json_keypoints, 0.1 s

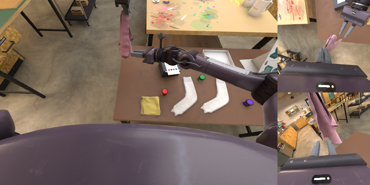R 584 48 205, 33 91 -26, 83 -41 -37, 25. L 638 78 390, 37 3 -93, -92 10 -37, 2. Base. Camera 120 2 657, 45 2 -89, 5 -100 0
{"right": {"points": [544.9, -61.4, 235.6, 565.3, 56.9, 213.1, 603.1, 38.4, 196.1]}, "left": {"points": [592.8, 74.3, 500.9, 627.4, 79.1, 385.5, 647.9, 76.9, 393.7]}, "base": [0.0, 0.0, 0.000]}

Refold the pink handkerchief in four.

{"right": {"points": [549.5, -49.1, 232.8, 569.8, 69.2, 210.3, 607.7, 50.8, 193.3]}, "left": {"points": [592.8, 74.0, 501.0, 628.1, 78.7, 385.9, 647.0, 76.6, 393.5]}}
